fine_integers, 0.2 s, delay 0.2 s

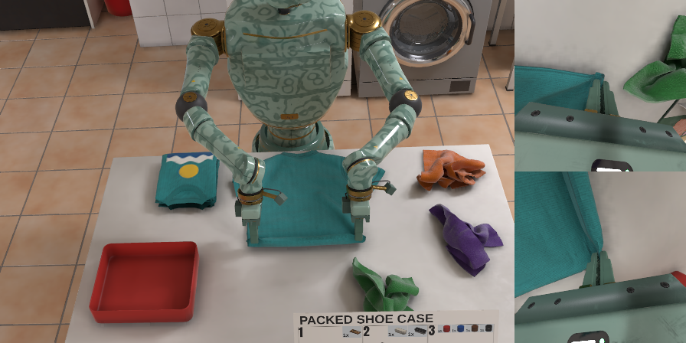R 714 -95 37, 31 1 -95, 95 -1 31, 3. L 713 190 38, 31 -1 -95, 95 0 31, 3. Base. Camera 1873 60 1455, -70 -8 -71, -3 100 -8
71364,-9521,3655,20628,20497,3287,311,71280,18963,3809,20526,20405,3132,329,0,0,0

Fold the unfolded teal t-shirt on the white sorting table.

71680,-9474,3472,20615,20481,3341,66,71631,18929,3529,20513,20394,3169,0,3,14,0
